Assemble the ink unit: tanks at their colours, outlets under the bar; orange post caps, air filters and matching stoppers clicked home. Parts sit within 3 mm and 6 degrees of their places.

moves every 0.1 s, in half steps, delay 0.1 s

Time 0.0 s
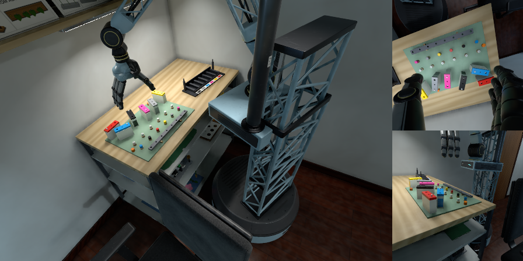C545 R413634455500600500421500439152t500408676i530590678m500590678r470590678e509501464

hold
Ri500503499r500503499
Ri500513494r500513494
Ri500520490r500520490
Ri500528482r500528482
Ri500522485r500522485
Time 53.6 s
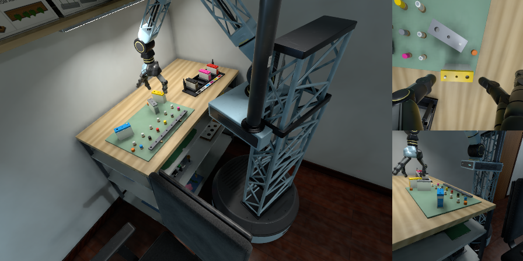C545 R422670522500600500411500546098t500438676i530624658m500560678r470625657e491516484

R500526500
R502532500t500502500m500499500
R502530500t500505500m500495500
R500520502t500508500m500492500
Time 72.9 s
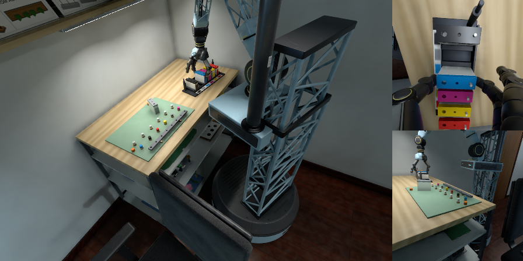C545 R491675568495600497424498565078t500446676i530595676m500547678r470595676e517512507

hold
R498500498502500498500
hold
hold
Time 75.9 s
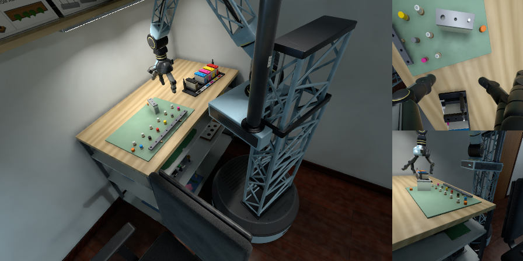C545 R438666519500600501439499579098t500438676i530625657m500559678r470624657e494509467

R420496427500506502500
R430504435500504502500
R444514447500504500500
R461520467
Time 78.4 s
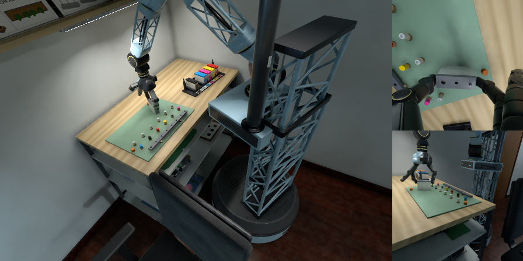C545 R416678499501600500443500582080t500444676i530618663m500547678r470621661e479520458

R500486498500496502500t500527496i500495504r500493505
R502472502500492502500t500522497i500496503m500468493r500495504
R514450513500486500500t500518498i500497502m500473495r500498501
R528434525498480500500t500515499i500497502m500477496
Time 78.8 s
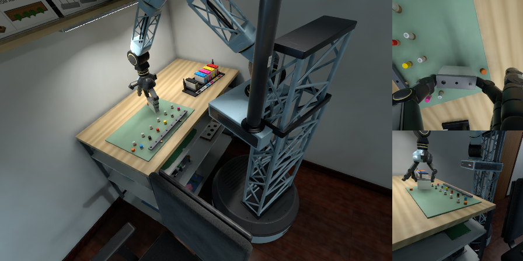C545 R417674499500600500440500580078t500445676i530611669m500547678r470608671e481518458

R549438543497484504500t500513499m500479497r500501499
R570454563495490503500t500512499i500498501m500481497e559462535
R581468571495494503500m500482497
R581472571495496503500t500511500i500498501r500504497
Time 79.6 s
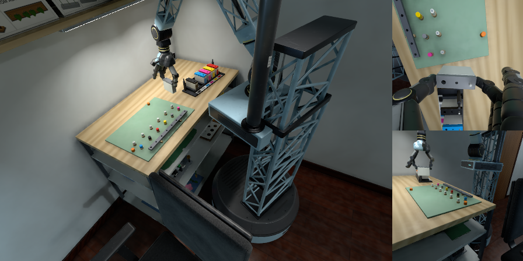C545 R445657524494600495429500571079t500444676i530604673m500547678r470602674e505504472

R583474572495496503500i500497501m500479497
R580474573498496502500i500496502
R582474574498496502500i500496502m500480497e536492525
R580474573495496503500t500513499i500496502e534494526
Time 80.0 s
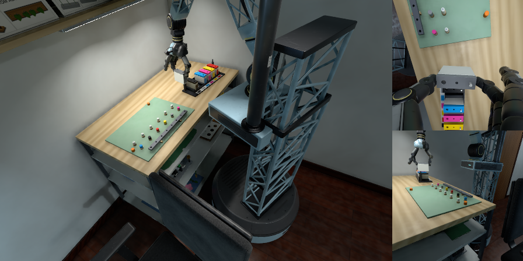C545 R462652539492599492427500568079t500444676i530600674m500547678r470602674e515501479

R580478573495496503500
R581488571495496503500
R570522561
R556558549498498502500i500498501m500481497
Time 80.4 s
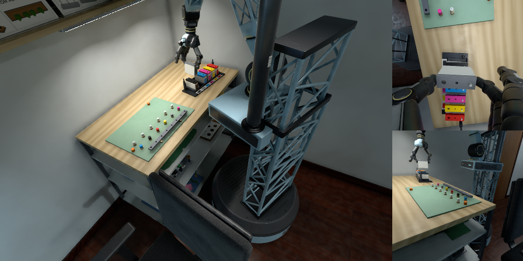C545 R479649554489599488425500566079t500445676i530597676m500547678r470602674e522500485

R532576528
R512572510
R502556500
R500542500
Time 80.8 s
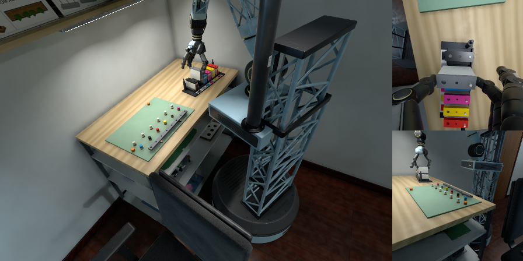C545 R485663559489599487424500565079t500445676i530595676m500547678r470602674e519506497

R500526500
R500512498
R498502500
hold
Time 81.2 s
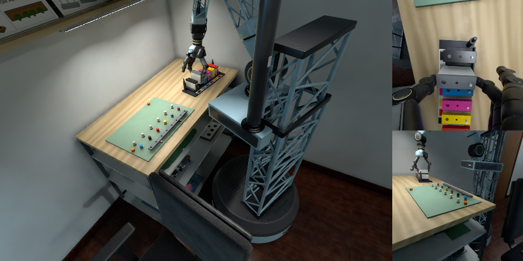C545 R485668559489599488424500565079t500445676i530595676m500547678r470602674e517509501

hold
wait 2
R497504504498500502500
R495508505
R495512507
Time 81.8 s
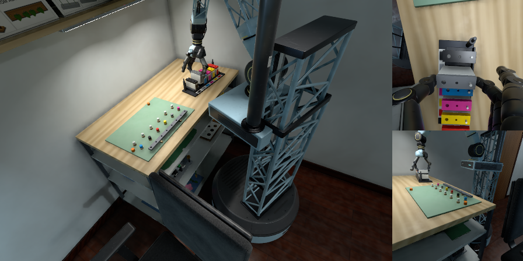C545 R485669559489599487424500565079t500445676i530595676m500547678r470602674e517509502

R497512504
R500510502
R502508502
R504506503
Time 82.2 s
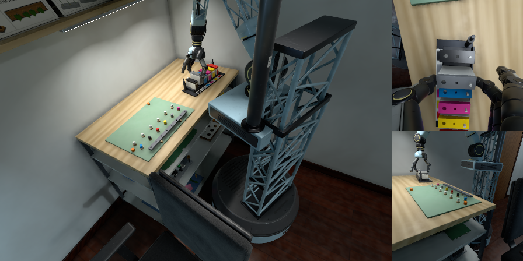C545 R484671560489598487424500566079t500445676i530595676m500547678r470602674e516511504

R505504505e492504501
R500506500505500495500e480504488
R493512493510500490500
R490516486515500486500
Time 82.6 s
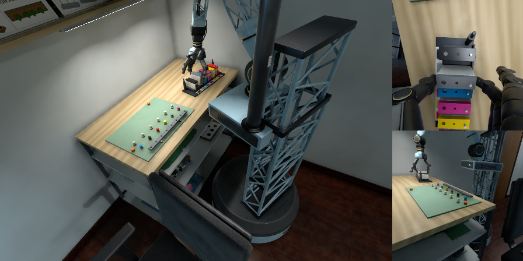C545 R485673561490599488424500566079t500445676i530595676m500547678r470602674e514512504

R490516486515500486500
R492512490512500490500
R495508493509500494500
R499504496
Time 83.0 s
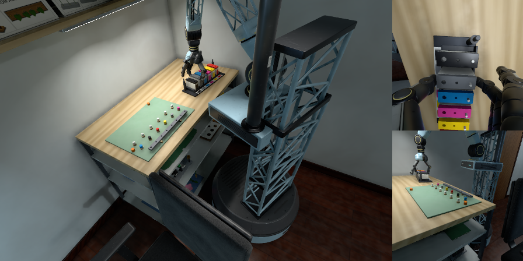C545 R483676559498600497425501566079t500445676i530595676m500547678r470602674e506512498

R498500498502500498500
hold
hold
R500500500t500509500m500486498r500505497
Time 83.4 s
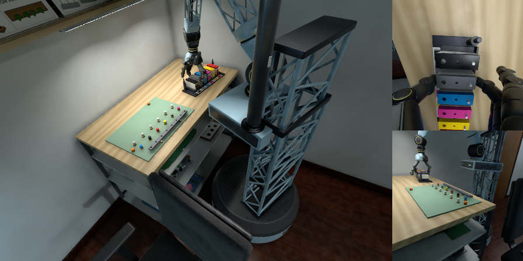C545 R482677558500600499425500566079t500445676i530595676m500547678r470602674e505513496

R500502500t500503500m500495500r500502499
Rt500499500m500501500r500501500
Rr500499500
Rt500499500m500501500
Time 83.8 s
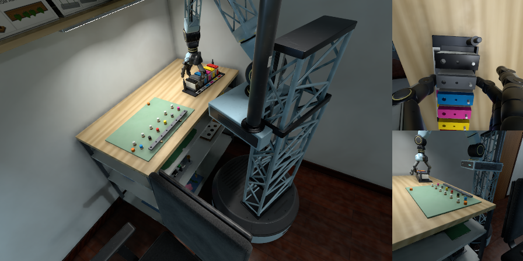C545 R482677558500600499425500566082t500443676i530595676m500549678r470602674e505513496

Rt500499500r500498501
Rt500497500i500505497m500504500r500501500
Rt500493500i500513493m500510500r500508495
Rt500490500i500517490m500512500r500514491
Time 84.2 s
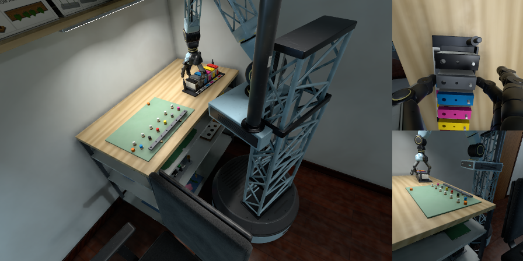C545 R482677558500600499425500566086t500442676i530597675m500551678r470602674e505513496

Rt500494500i500519488m500508500r500517487
R502496500t500498500i500516489
R502486500t500502500i500512490r500509493
R500470500t500503500i500507494
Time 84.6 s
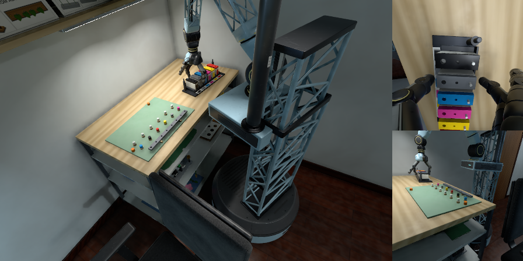C545 R482676558500600499425500566102t500435676i530619662m500560678r470615665e505513496

R500452500i500503497r500505496
R500446500i500505496r500505496
R500456500r500505496
R500472500r500505495
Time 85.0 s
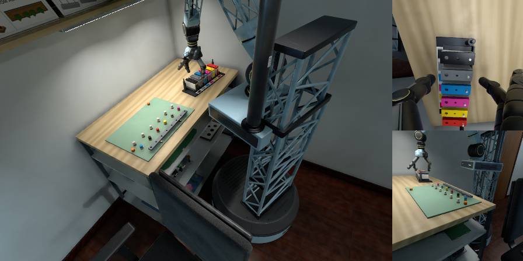C545 R483667558499600500425500566100t500437676i530622659m500560678r470620661e509508491

hold
hold
hold
hold
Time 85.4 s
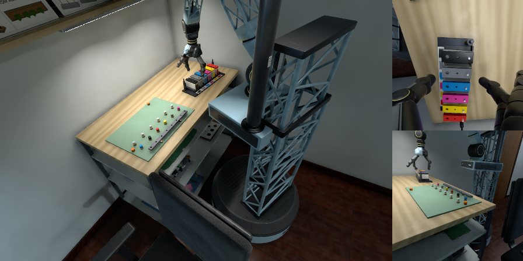C545 R482665558500600499425500566100t500437676i530625657m500560678r470624657e510507490

Rt500499500i500499501m500501500r500500501
Rt500493502i500492506m500507501r500493506
Rt500483503i500482514m500518502r500481514
Rt500475501i500472518m500521501r500473518
Rt500477499i500473516m500519500r500473516
Rt500484497m500512498
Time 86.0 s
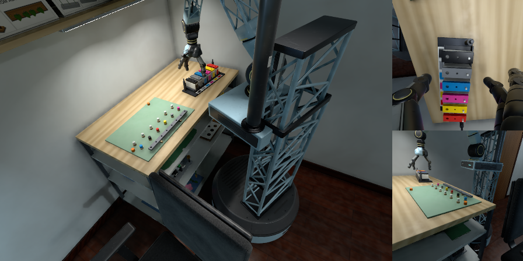C545 R482665558500600499425500566130t500423679i530610669m500576680r470609669e510507490

Ri500491504m500509499
Rt500497499m500505499
Rr500498500
R500496500500498500500t500502500i500497500m500497500r500496500
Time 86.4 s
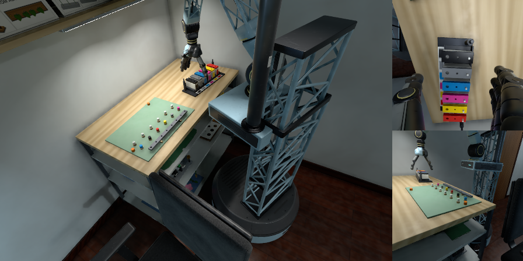C545 R482665558500600499425500566152t500408676i530591678m500591678r470592678e510507490

R500486500500496500500t500506500i500494500m500493500r500493500
R497478491500492500500t500510500i500491500m500490500r500491500
R491474472500490500500t500511499i500490499m500490499r500490499
R483480450500490500500t500510499i500490499m500490499r500490499
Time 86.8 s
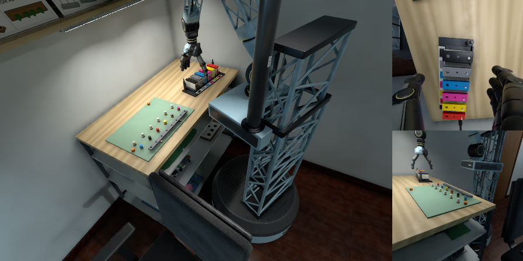C545 R482662558500600499423500563147t500413677i530584679m500583679r470584678e512505488

R474496428502492500500t500508499i500490499m500490499r500490499
R470510415t500507500i500490500m500490500r500490500
R470516409500498500500t500506500i500489500m500489500r500489500
R470514409500498502500t500507500i500488500m500489500r500488500
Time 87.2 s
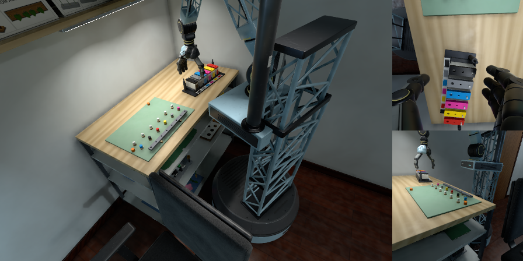C545 R477661544499600500419499559123t500424676i530572678m500571678r470571678e514502480

R470516409502498502500t500507499i500488500m500488500r500488500e492492456
R468516409t500508499i500488500m500488500r500488500
R468516409500498500500t500509499i500489500m500488500r500489500
R470514409500496502500t500509500i500488500m500488500r500488500
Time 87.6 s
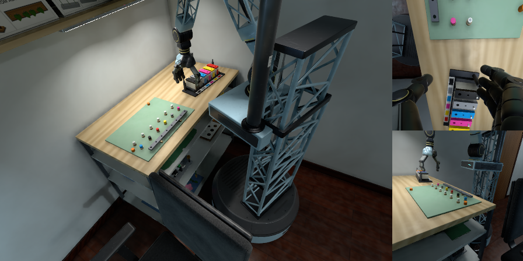C545 R471664525499600501419498558102t500432676i530558678m500557678r470557678e512500471

R470514409t500510500i500488500m500488500r500488500
R468514409500498502500t500511500i500488500m500488500r500488500
R468516409500496502500t500511500i500488500m500488500r500488500
R470516409t500511500i500488500m500488500r500488500
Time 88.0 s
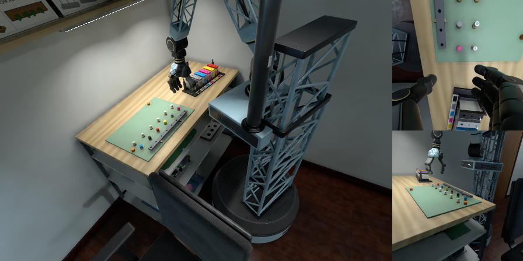C545 R464667506498600502418497556078t500442676i530544678m500543678r470544678e510500463

R469516411502498502500t500511500i500488500m500488500r500489500
R470516409t500511500i500489500m500495500r500490500
R468514409500498502500t500512500i500495500m500495500r500496500
R470514409500496502500t500512500i500496500m500496500r500496500
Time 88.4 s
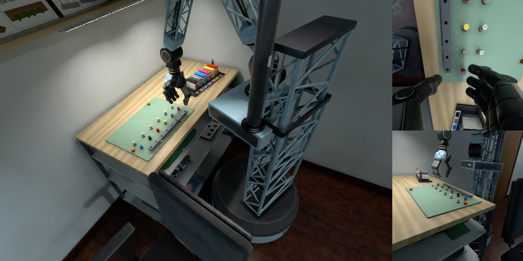C545 R457671487497600503417496555053t500454676i530530678m500530678r470530678e507501454

R469514411t500512500
R469516411500498502500t500507500i500500501m500500501r500501500e479512445
R467518411500498502500t500504499i500497499m500497499r500497499e478516443
R470522417t500500501i500499500m500499500r500500501e476518451
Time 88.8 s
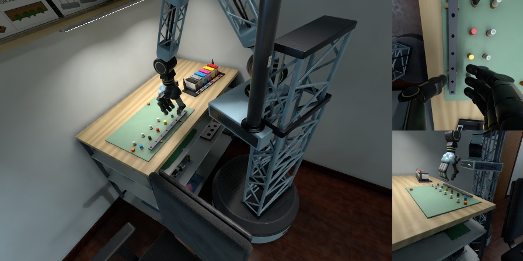C545 R451674468496600503416495553037t500466676i530527678m500527678r470527678e503503443

R479528435500498502500t500503501m500499500r500499501e474520465
R486530455500498502500t500504501r500500501e473518479
R490526474t500507498i500497499m500497499r500496499e475516491
R494520487t500503500i500501500m500501500r500499500e482512501
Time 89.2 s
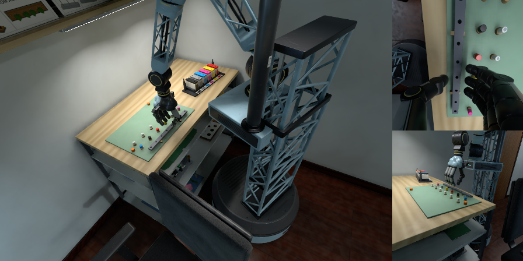C545 R446680454495600504415494552034t500468676i530526678m500526678r470527678e497507434

R499514496t500501500i500501500m500501500
R500508498r500502500
Rr500501500
hold
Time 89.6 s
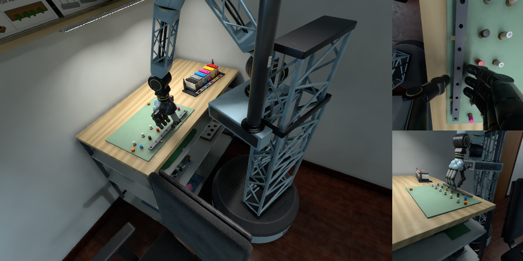C545 R445683452495600504415494552032t500471676i530526678m500527678r470526678e494509434

hold
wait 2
R500510502
R500520502t500502500i500499500m500498500r500498500
R500526502t500505500i500495500m500495500r500495500
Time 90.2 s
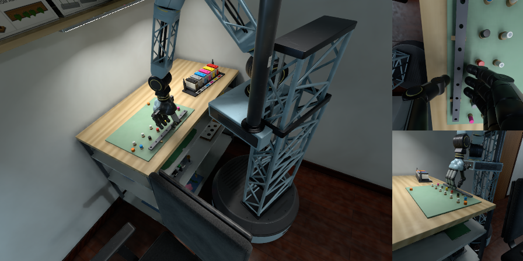C545 R445684452495600503415494552032t500471676i530526678m500527678r470526678e494509435

R500522500t500505500i500492500m500492500
R500514500t500505500i500496500m500495500r500495500
Rt500505500i500496500m500495500r500495500
Rt500505500i500496500m500496500r500495500
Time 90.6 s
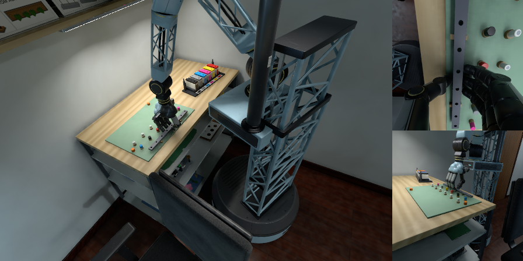C545 R445688452495600504415494552022t500476676i530521678m500521678r470522678e489512436

Rt500505498i500498499m500498499r500498499
Rt500514494i500494497m500493497r500494497
Rt500523489i500489495m500489495r500489495
R500498500i500489496m500488496
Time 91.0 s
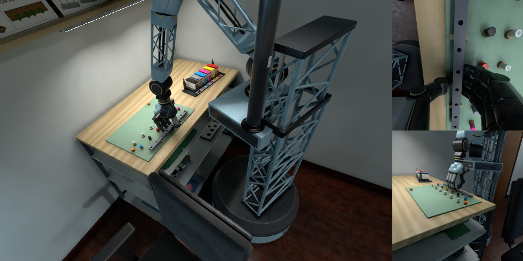C545 R445688452495600503415494552017t500479675i530519677m500519678r470519678e489512436

R500486502500504500500t500523489i500488496m500487495r500488495
R503474507500508500500r500488496
R511464528500510500500
R521462555500510500500
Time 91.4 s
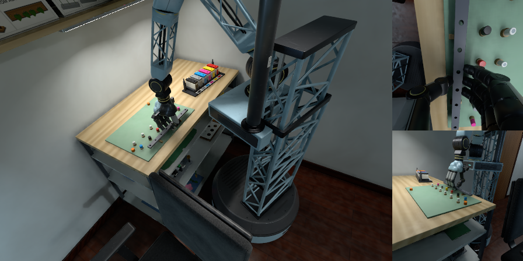C545 R445685453495600504417494555016t500480675i530519677m500519677r470519677e492510435

R528468580500508500500
R534476595
R537480602500502500500
R537480602500502500500
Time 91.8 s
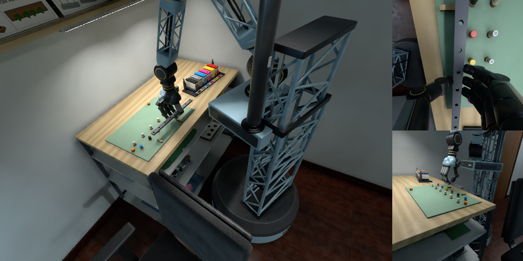C545 R451679470495600504419494559016t500480675i530519677m500519677r470519677e498505444

R537480602
R537482602502504498500
R537482602
R535482602
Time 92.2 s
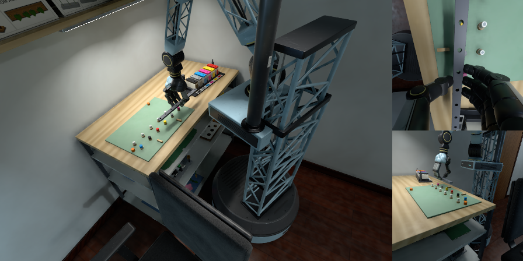C545 R459675492495600504421494561016t500480675i530519677m500519677r470519677e504503457

R537480602500502500500
R537482602
R537480602e515498539
R535480602502502498500e512500535
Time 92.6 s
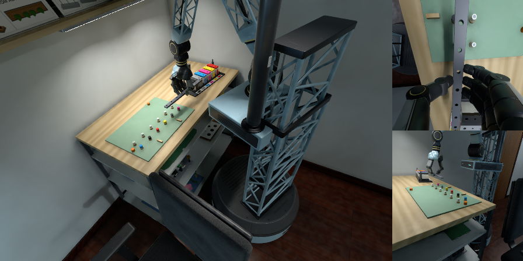C545 R466671513495600504421494561016t500480675i530519677m500519677r470519677e509501468

R535482600502504498500e513502539
R537482602e515504541
R537482602500502500500e515506541
R537480602500502500500
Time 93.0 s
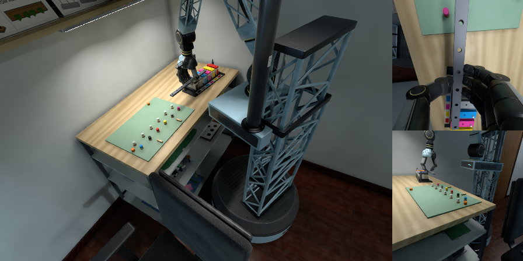C545 R474667534495600504422494563016t500480675i530519677m500519677r470519677e512501477

R537480602500504500500
R535480602
R535482602502502500500
R535486600
